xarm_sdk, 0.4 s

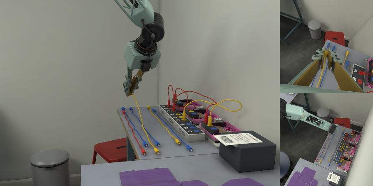R 747 604 122, -17 58 -79, 96 28 0, 10. Base. Camera 550 -660 385, 19 96 -21, 98 -19 0
arm.set_servo_cartesian([746.8, 604.4, 121.8, -179.7, -37.4, 105.9])
arm.set_gripper_position(49)
base.move(0.0, 0.0, 0.0)

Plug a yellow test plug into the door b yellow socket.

arm.set_servo_cartesian([767.7, 577.2, 159.0, -180.0, -16.6, 124.2])
arm.set_gripper_position(0)
base.move(-0.1, 0.1, 0.0)
